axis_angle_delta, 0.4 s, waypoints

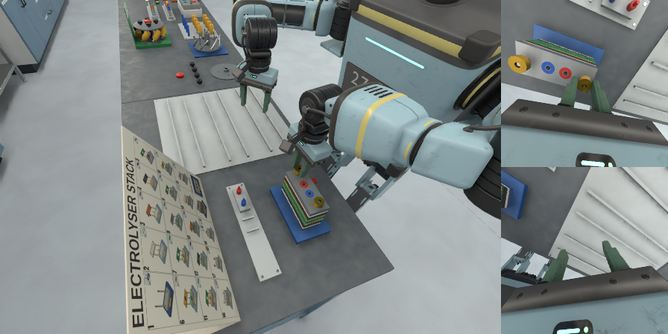R 381 -198 184, 1 1 -100, 60 -80 0, 65. L 375 53 138, 0 0 -100, -4 -100 0, 26. Base. Camera 713 333 619, -35 -54 -76, -88 48 6

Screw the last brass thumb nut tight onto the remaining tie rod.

right position: 0.1 0.0 0.0
left position: 0.1 -0.1 0.0; rotation: 0.00 0.00 -1.00 50.1; gripper: 2.0
base: 0.0 0.0 0.0
